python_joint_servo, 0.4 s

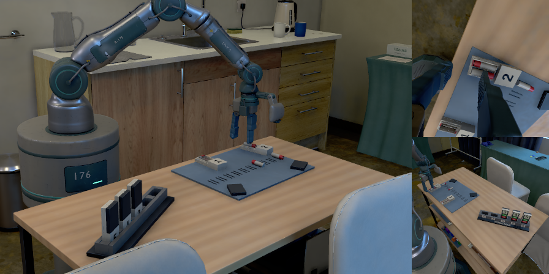R joints -70 48 87 -2 44 140, 254 590 48, 4 1 -100, 93 36 4, 55. Torso joints 124. Base. Camera 1773 -577 697, -80 51 -32, 53 84 2
arm.servo_j([-1.219, 0.835, 1.515, -0.042, 0.763, 2.451])
arm.gripper.move(0.055)
torso.move(0.124)
base.move(0.000, 0.000, 0.000)

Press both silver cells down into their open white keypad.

arm.servo_j([-1.215, 0.869, 1.520, -0.045, 0.727, 2.449])
